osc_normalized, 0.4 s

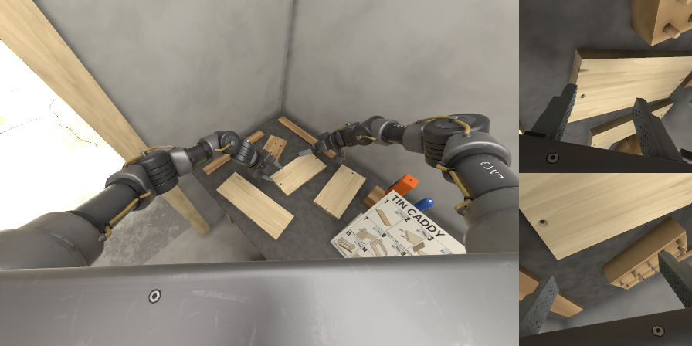R 662 -246 78, 29 58 -76, -64 71 29, 106. L 549 -82 65, 6 -61 -79, 57 -63 53, 59. Base. Camera 120 -2 764, 53 -2 -85, -3 -100 0

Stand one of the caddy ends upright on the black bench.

[0.000, 0.008, -0.069, -0.002, -0.003, 0.002, -0.93, 0.000, 0.000, -0.005, 0.000, 0.000, 0.000, -0.07, 0.000, 0.000, 0.000]
